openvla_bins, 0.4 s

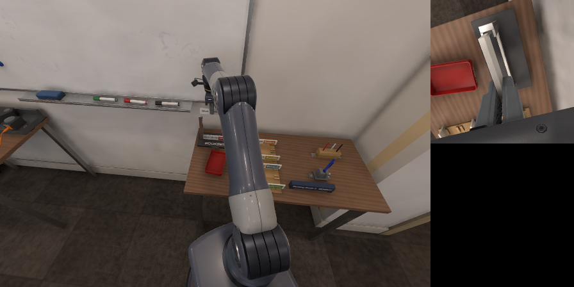R -16 -164 869, 0 66 75, 10 -75 65, 5. Base. Camera 772, 0 -66 -75

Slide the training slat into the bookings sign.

128 137 139 128 128 128 0 128 128 128
